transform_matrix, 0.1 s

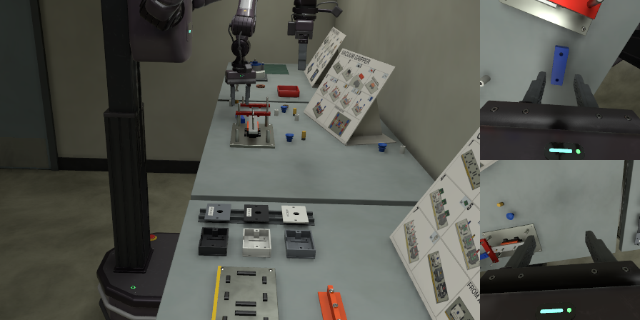R 494 -350 1155, 0 0 -100, -10 -100 0, 79. L 314 100 926, 0 -1 -100, -97 -24 0, 44. Base. Camera 341 -1742 1390, -1 93 -36, 100 2 2
right matrix: 0.995 -0.097 -0.001 0.494 -0.097 -0.995 -0.001 -0.350 -0.001 0.001 -1.000 1.155; gripper: 0.079
left matrix: 0.240 -0.971 -0.002 0.314 -0.971 -0.240 -0.005 0.100 0.004 0.003 -1.000 0.926; gripper: 0.044
base: 0.000 0.000 0.000

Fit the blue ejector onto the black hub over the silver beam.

right matrix: 0.995 -0.097 -0.001 0.494 -0.097 -0.995 -0.001 -0.350 -0.001 0.001 -1.000 1.156
left matrix: 0.181 -0.983 -0.001 0.314 -0.983 -0.181 -0.005 0.101 0.005 0.002 -1.000 0.920
